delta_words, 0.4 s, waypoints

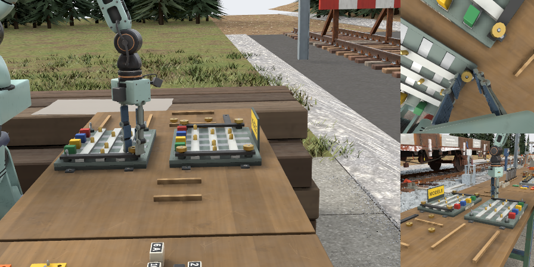R -191 377 1433, 0 100 -1, 74 -1 -67, 37. Base. Camera 439, -1 24 97, 100 2 0

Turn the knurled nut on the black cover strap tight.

R left 1 down 1 ccw 55 tipleft 1
